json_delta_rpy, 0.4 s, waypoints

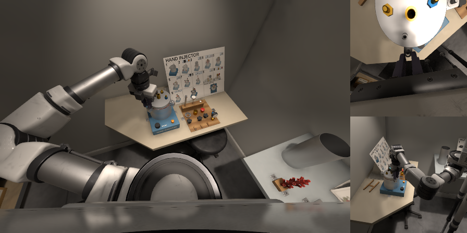R 620 127 187, 0 0 -100, -34 -94 0, 15. Base. Head -1 55. Camera 242 -1 623, 57 -1 -82, -2 -100 0

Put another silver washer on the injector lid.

{"arm": {"position": {"x": -0.2, "y": 1.0, "z": -10.6}, "grip": 0.00}, "base": {"forward": 0.0, "left": 0.2, "turn_left": 0.0}, "head": {"pan": -0.1, "tilt": 0.0}}
